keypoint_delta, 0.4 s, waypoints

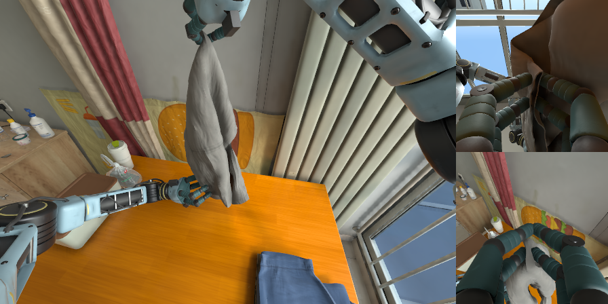R -48 30 417, -41 46 78, 89 0 46, 0, tips 19 -3 131, 19 6 132, -19 4 131, -19 -12 132. L -64 446 345, 96 -26 -13, 14 0 99, 2, tips 19 12 128, 19 -6 126, -19 -9 127, -19 9 127. Base. Head 8 40. Camera 749, 0 64 76, 100 0 0

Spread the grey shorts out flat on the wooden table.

R500499500501501499501501499t500524485i500465474m500467476r500536477 L499499499504500526497500476t500509503i500485505m500486505r500513504 B500500500 E499500
